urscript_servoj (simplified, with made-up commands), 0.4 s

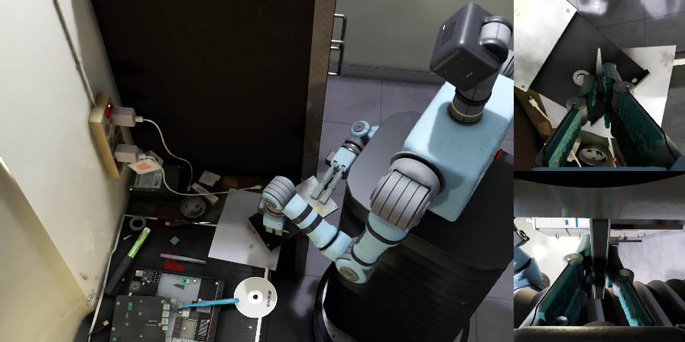R joints 2 -4 64 79 -86 -26, 285 45 742, -1 99 -14, 4 -14 -99, 11. L joints 3 3 115 10 -112 21, 332 197 759, 11 -11 -99, -28 95 -14, 7. Torso joints 319. Camera -108 881 2258, 32 -45 -83, -82 -57 -2
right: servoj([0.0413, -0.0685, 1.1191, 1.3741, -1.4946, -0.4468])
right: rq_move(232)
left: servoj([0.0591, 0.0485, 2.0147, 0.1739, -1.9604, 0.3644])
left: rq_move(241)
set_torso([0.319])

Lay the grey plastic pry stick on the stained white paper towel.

right: servoj([0.0423, -0.0686, 1.1159, 1.3771, -1.4951, -0.4504])
right: rq_move(255)
left: servoj([0.0886, 0.1282, 1.9826, 0.2266, -1.9143, 0.3993])
left: rq_move(239)
